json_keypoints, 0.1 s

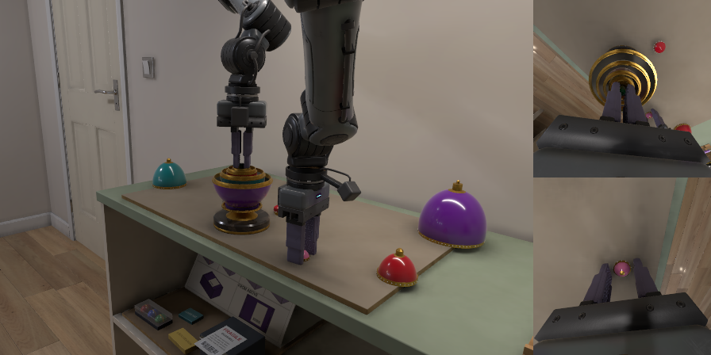R 180 -192 23, 0 0 -100, -94 -34 0, 38. L 180 6 147, 0 0 -100, 76 -64 0, 11. Base. Camera -273 -695 335, 57 78 -26, 81 -59 2
{"right": {"points": [180.0, -192.3, 142.8, 207.0, -182.4, 22.7, 152.6, -202.2, 22.8]}, "left": {"points": [179.7, 5.7, 267.3, 191.5, -4.2, 147.3, 167.9, 15.6, 147.3]}, "base": [0.0, 0.0, 0.000]}

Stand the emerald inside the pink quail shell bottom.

{"right": {"points": [179.9, -192.2, 142.9, 200.8, -184.5, 22.9, 158.7, -199.9, 22.9]}, "left": {"points": [180.1, 6.0, 267.2, 197.7, -8.8, 147.2, 162.7, 20.7, 147.2]}}
